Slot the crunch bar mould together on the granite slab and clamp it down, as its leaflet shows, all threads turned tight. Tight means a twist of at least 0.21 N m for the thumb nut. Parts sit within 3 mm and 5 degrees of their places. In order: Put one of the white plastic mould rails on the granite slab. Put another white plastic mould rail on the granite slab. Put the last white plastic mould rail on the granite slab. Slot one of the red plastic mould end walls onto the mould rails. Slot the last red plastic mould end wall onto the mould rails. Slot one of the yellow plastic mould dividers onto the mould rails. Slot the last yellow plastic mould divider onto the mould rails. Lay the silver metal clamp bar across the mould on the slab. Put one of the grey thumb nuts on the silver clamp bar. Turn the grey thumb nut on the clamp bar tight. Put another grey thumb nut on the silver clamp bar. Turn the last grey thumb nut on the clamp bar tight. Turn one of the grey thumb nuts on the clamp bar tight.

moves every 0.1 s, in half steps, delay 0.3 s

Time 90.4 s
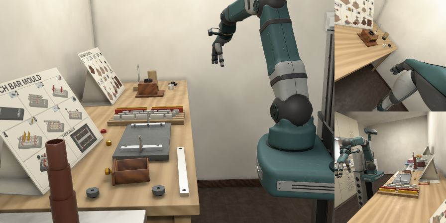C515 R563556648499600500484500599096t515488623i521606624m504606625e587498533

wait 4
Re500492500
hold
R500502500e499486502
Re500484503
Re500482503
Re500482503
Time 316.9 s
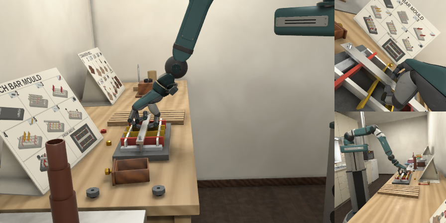C515 R482594529499600498400499506009t518530606i519564608m506545563e553464531

R500494500i499500500m500500506
R500486500m500499505
R500476500
R503462500
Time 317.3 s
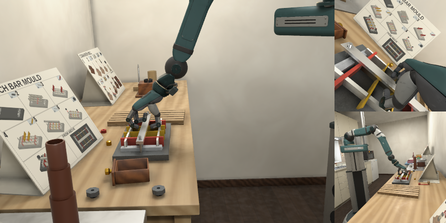C515 R482594529499600498400499506023t517521608i517573608m506544568e553464531

R502452501m500500501
R502458501500500500500
R500468500
R500484500
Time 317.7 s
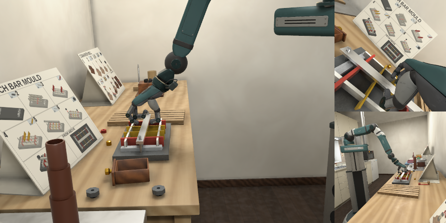C515 R482589529499600498400499506022t516521606i517573608m506543574e554459531

hold
hold
hold
Rt500499501i500501502m500500501
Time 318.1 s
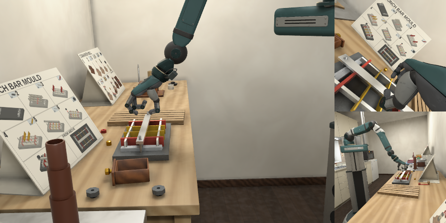C515 R482582529498600498400499506022t516521606i517573608m506543574e555453531

Rt501494509i500509511m499502513
Rt501483517i501521517m499517537
Rt501473515i505528513m499540547
Rt500473508i507522505m501554535
Rt498484501i503510500m501547515
Ri503503499m501527502
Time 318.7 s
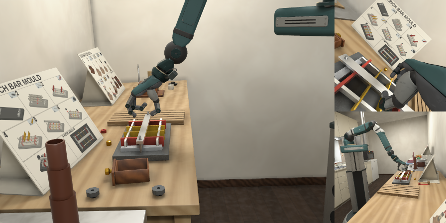C515 R482582529499600498400499506034t517515616i516583620m505545590e555453531

Rt498498499m501512499
hold
Ri501501500
R500492500t500516501i501484501m500487500
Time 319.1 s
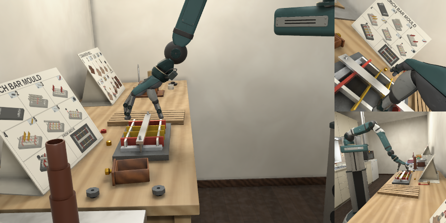C515 R482582529499600498400499506096t516489624i522605625m506602626e555453531

R500478500t500517501i500484501m500487500
R507466501t500515501i500487500m500487500
R516460503t500513500i500490500m500488500
R532476509501500498500t500514500i500488500m500488500
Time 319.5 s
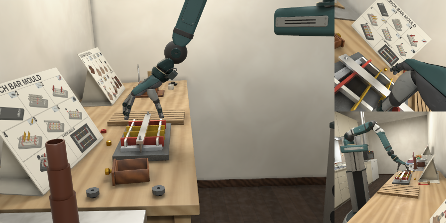C515 R482582529499600498400499506096t515489623i524606624m507606625e556453531

R549504517t500513500i500488500m500488500
R551522518501500498500t500504500i500495500m500489500
R539522513501500498500t500502500i500495500m500495500
R525516508t500498500i500499500m500499500
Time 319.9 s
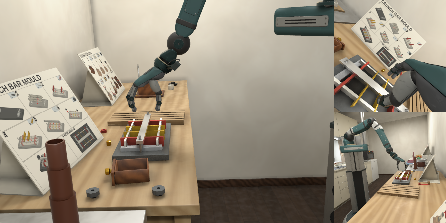C515 R486574530499600498400499506058t515512624i524583626m506586625e558445531

Rt500504500i500497500m500499500
Rt500502500m500498500
Rt500506499i500496499m500497499
Rt499500500i500499500m500500501
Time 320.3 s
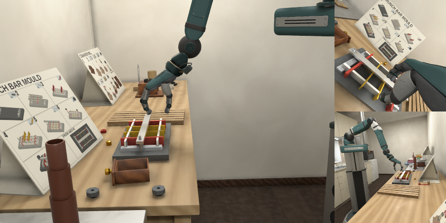C515 R494578533499600500400499506044t515517624i524576625m506577625e558445533

Rt500499500m500499500 B501500502
Rt500498500 B504500509
Ri500501500m500499500 B509500520
R500500500 B513500530
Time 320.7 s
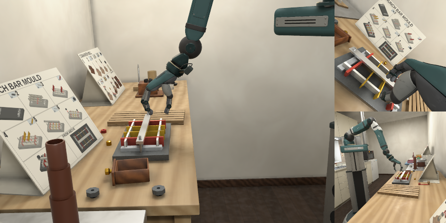C515 R494579533500600500400500506038t515521624i524573625m506575625e558445533

R500500500500498500500 B518501539
R501500498 B522501548
B525501555
B528502562
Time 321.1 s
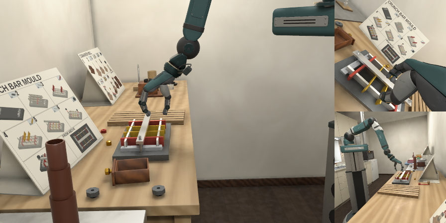C515 R493579529499600500400499502040t515519624i524574625m506574625e555445531

R498500499 B530502569
R500500497 B532502572
B534502575
B536503578
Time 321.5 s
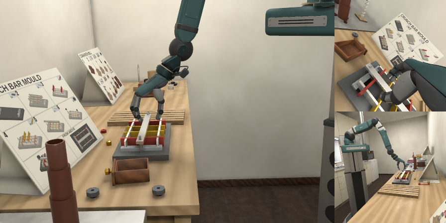C515 R487579513499600500401499486040t515519624i524574625m506574625e548445525

B536503579
B535503577
B533503574
B532502571
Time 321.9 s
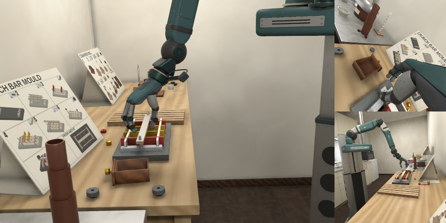C515 R484579489500600500407499464040t515519624i524574625m506574625e540445514

B530502565
B527502561
R500500500 B524502554
B520501544
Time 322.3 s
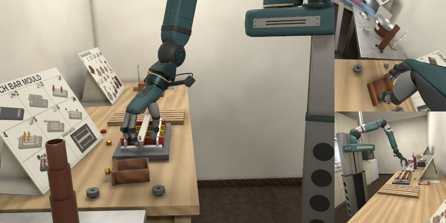C515 R486579461500600500420500440040t515519624i524574625m506574625e535445502

R500500503500500500500 B517501535
B513501527
B508501518
R500498500 B503501508
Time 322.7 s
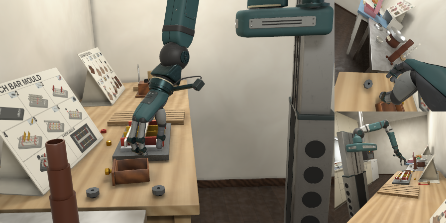C515 R491579445500600500431500428040t515519624i524574625m506574625e532445493

hold
hold
hold
R502514494 B500500500
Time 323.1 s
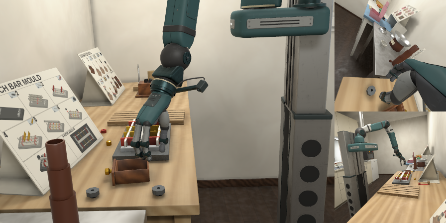C515 R493579440500600500435500424040t515519624i524574625m506574625e532445490

R506532490500498500500
R506550490
R505562491500498500500
R504552495
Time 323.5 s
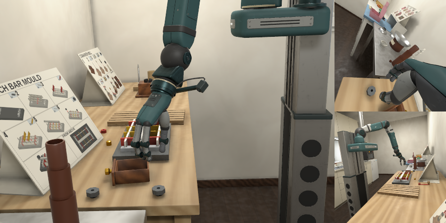C515 R493579439500600500435500424040t515519624i524574625m506574625e532446490

R501534498
R500516500
R502506501
hold
